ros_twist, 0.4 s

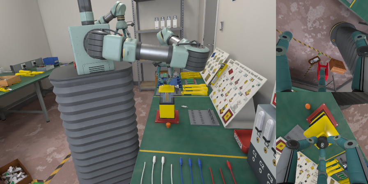R 390 -107 233, 0 0 -100, 13 99 0, 26, tips 0 -20 146, 19 11 146, -17 11 146. L 304 451 432, 0 0 -100, 50 -87 0, 142, tips 0 82 147, 71 -41 147, -71 -41 147. Base. Camera -35 -910 532, 28 89 -37, 94 -33 -8

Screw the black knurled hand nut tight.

right_twist: {linear: {x: 0.002, y: 0.001, z: 0.000}, angular: {x: 0.00, y: 0.00, z: -0.01}}
right_gripper: {position: 0.025}
right_thumb: {thumb_x: 0.000, thumb_y: -0.024, thumb_z: 0.008}
right_index: {index_x: 0.028, index_y: 0.014, index_z: 0.010}
right_middle: {middle_x: -0.025, middle_y: 0.014, middle_z: 0.010}
left_twist: {linear: {x: 0.000, y: 0.000, z: 0.000}, angular: {x: 0.00, y: 0.00, z: 0.00}}
left_gripper: {position: 0.142}
left_thumb: {thumb_x: 0.000, thumb_y: 0.000, thumb_z: 0.000}
left_index: {index_x: 0.000, index_y: 0.000, index_z: 0.000}
left_middle: {middle_x: 0.000, middle_y: 0.000, middle_z: 0.000}
cmd_vel: {linear: {x: 0.000, y: 0.000}, angular: {z: 0.000}}
